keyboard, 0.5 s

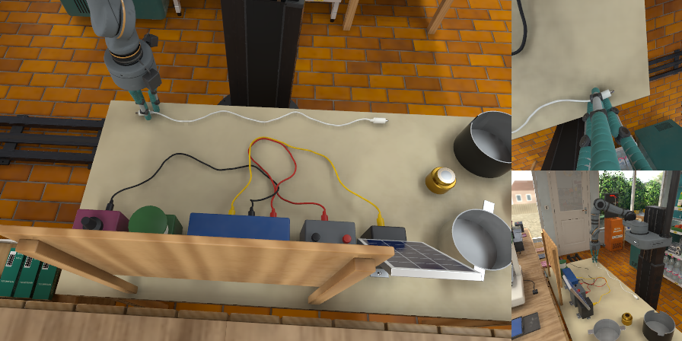R -277 760 545, -4 100 0, -92 -4 -39, 20. Base. Camera 776, 0 90 44, 100 0 0

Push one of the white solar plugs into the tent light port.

> r4 s1 e2 x20
